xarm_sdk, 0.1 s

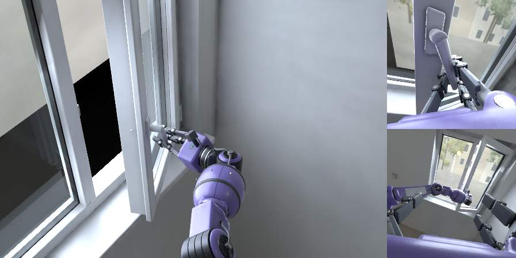R 251 -188 1587, 56 82 -7, 83 -56 6, 128. L 873 217 1347, 74 66 -12, 64 -63 43, 15. Camera -276 320 2445, 72 -13 -68, -18 -98 -1
right.set_servo_cartesian([251.1, -188.4, 1586.9, 138.6, -84.7, 97.2])
right.set_gripper_position(849)
left.set_servo_cartesian([872.8, 217.3, 1347.4, 105.6, -63.2, 117.8])
left.set_gripper_position(100)

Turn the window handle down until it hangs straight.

right.set_servo_cartesian([251.7, -188.8, 1586.6, 139.0, -84.7, 96.8])
left.set_servo_cartesian([868.4, 219.0, 1345.4, 114.3, -66.4, 109.8])
left.set_gripper_position(0)
